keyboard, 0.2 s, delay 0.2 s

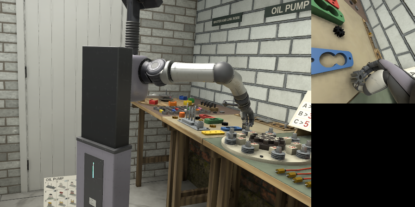R 495 314 1375, 10 99 -9, 65 0 76, 23, tips 13 23 104, 18 59 105, 3 58 105, -11 55 103. Base. Camera 1203, 1 16 99, 100 -6 0

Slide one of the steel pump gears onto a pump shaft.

> a38 r14 w20 x15
